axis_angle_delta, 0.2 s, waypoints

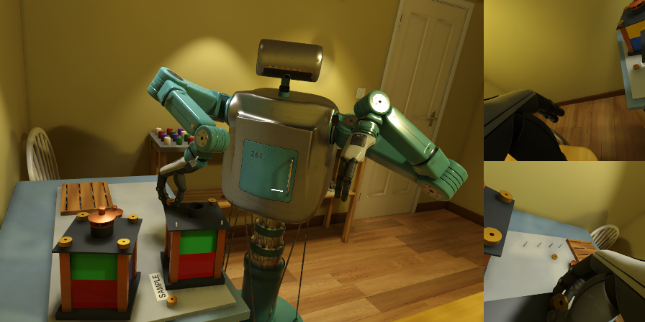R 494 -145 980, 0 0 -100, -7 -100 0, 17, tips 15 29 124, 24 61 125, 6 62 125. L 379 285 1100, 0 0 -100, -100 0 0, 96, tips 15 12 123, 21 -106 124, 4 -106 125. Base. Camera 1226 361 1384, -88 -37 -29, -42 90 11

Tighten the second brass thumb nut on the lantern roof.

right position: 0.0 0.1 0.1; rotation: 0.07 0.89 -0.45 0.5; gripper: 0.3; thumb: 0.3 0.9 -0.2; index: -0.1 -0.5 -0.2; middle: 0.0 -0.4 -0.1
left position: 0.0 0.0 -0.1; rotation: -0.64 0.58 -0.50 0.1
base: 0.0 0.0 0.0
